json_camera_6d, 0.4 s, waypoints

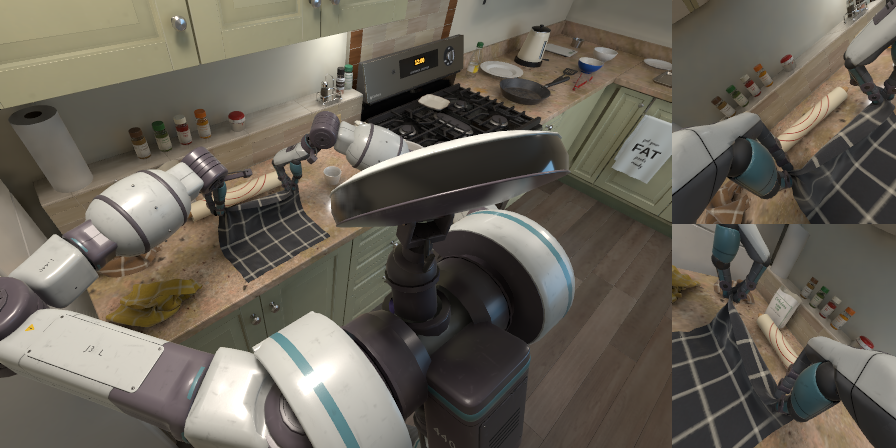R -157 -130 1185, -4 70 71, -95 -25 20, 0, tips 19 47 154, 30 62 155, 4 59 154. L -347 -50 1048, -5 70 71, 44 65 -62, 0, tips 20 -47 153, 30 -64 155, 3 -60 154. Base. Camera 1796, 4 -71 -71
{"right": {"position": [-0.157, -0.130, 1.185], "rotation": [-0.316, 0.665, -0.676, -0.948, -0.250, 0.197], "gripper": 0.000, "thumb": [0.019, 0.047, 0.154], "index": [0.030, 0.062, 0.155], "middle": [0.004, 0.059, 0.154]}, "left": {"position": [-0.347, -0.050, 1.048], "rotation": [0.896, -0.284, 0.340, 0.441, 0.652, -0.616], "gripper": 0.000, "thumb": [0.020, -0.047, 0.153], "index": [0.030, -0.064, 0.155], "middle": [0.003, -0.060, 0.154]}, "base": [0.000, 0.000, 0.000]}

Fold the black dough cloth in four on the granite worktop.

{"right": {"position": [-0.143, -0.112, 1.182], "rotation": [-0.315, 0.662, -0.680, -0.948, -0.256, 0.191], "gripper": 0.000, "thumb": [0.026, 0.085, 0.137], "index": [0.028, 0.037, 0.143], "middle": [0.007, 0.049, 0.148]}, "left": {"position": [-0.333, -0.031, 1.045], "rotation": [0.894, -0.288, 0.343, 0.445, 0.652, -0.613], "gripper": 0.000, "thumb": [0.026, -0.083, 0.138], "index": [0.028, -0.040, 0.143], "middle": [0.007, -0.050, 0.148]}, "base": [0.000, 0.000, 0.000]}
